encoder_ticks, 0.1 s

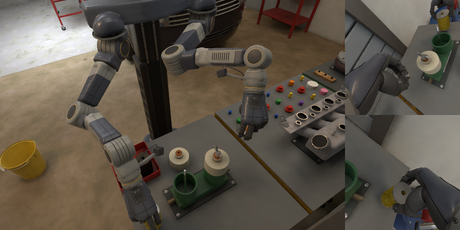R joints 49 61 -64 72 45 -66 14, 634 -334 959, 0 0 -100, 100 -2 0, 50, tips 15 12 124, 24 78 125, 6 78 125, -10 40 60, -21 40 54. L joints -49 85 72 77 -48 -87 -59, 598 34 1089, 0 0 -100, -80 60 0, 11, tips 14 -33 124, 24 -58 125, 6 -60 125, -10 -43 56, -22 -41 51. Torso joints 623. Base. Camera 880 -346 1622, -63 29 -72, 47 88 -6
2610,2747,1319,2865,2564,1294,2206,50,15,12,124,24,78,125,6,78,125,-10,40,60,-21,40,54,1492,3017,2872,2923,1498,1055,1373,11,14,-33,124,24,-58,125,6,-60,125,-10,-43,56,-22,-41,51,623,0,0,2048

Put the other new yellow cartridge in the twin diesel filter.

2605,2807,1343,2881,2603,1235,2217,35,16,30,122,23,68,124,6,70,124,-10,41,57,-21,41,52,1492,3018,2871,2923,1498,1054,1373,0,16,-42,121,23,-54,124,6,-53,123,-10,-42,56,-22,-41,51,622,0,0,2048
